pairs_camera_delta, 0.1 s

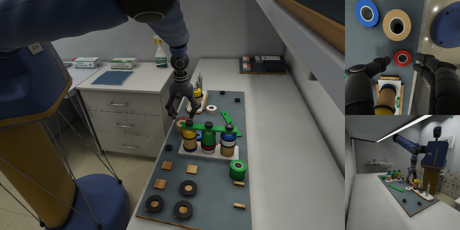R 50 -3 967, 8 83 55, -96 -8 26, 57, tips 0 -41 176, 15 39 178, -15 39 178. Camera 600, -8 -82 -56

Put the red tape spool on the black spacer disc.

position x=+1 y=+5 z=+5 grip=+1 thumb thumb_x=+0 thumb_y=+0 thumb_z=+0
